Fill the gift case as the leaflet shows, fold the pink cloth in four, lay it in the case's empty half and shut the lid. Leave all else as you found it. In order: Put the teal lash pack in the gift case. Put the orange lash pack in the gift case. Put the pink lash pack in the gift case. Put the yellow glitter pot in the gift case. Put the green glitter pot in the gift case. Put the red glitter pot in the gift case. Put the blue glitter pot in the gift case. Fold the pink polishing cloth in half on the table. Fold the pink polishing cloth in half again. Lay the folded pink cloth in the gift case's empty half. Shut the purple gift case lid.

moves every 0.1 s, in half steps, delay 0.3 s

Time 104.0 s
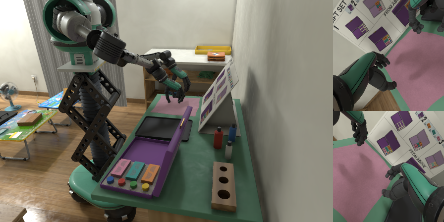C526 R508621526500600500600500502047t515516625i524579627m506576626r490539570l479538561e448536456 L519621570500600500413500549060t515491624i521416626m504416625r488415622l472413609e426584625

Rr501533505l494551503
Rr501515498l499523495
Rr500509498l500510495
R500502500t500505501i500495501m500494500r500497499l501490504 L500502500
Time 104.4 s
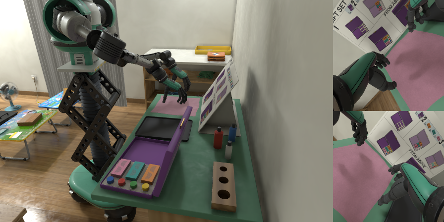C526 R508621526500600500600500502096t515489623i521605625m504604626r487595623l472588609e448536456 L519621570500600500413500549060t515491624i521416626m504416625r488415622l472413609e426584625

R500508500t500510501i500489501m500489500r500489500l500490504 L500508500
R500516500t500514501i500488501m500488500r500488500l500490504 L502516500
R500520500t500513500i500488500m500488500r500489500l500496501 L502520498
R502524500t500508500i500494500m500493500r500496500l499500500 L502522498
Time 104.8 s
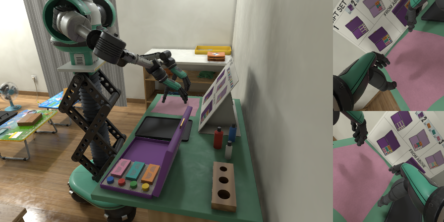C526 R508621526501600500600499502095t515491624i521602625m504602625r488601622l473594607e448537457 L519621570500600500413500549060t515491624i521416626m504416625r488415622l472413609e426584625

R502524498t500506500i500497500m500498500r500495500 L500524500
R500522498t500502500i500499500m500498500r500498500l499504499 L500522500
R500520500t500502500m500499500r500496500l500502499 L500520498
R500516500t501510500i500495500m500496500l500501499 L500516498
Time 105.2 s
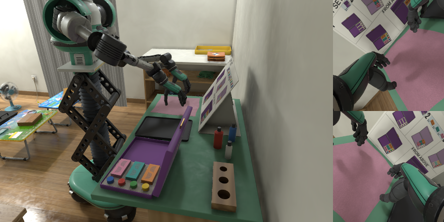C526 R509626526500600500600500502068t515506624i521589626m504589625r488589622l473585610e448539458 L520626570500600500413500549060t515491624i521416626m504416625r488415622l472413609e426584625

R502512500t500501500i500499500m500498500l500502499 L500512500
R502510500t500503500i500499500m500498500l499502499 L500508500
R500506500t500496500i500499500m500498500l499503499 L500506498
hold
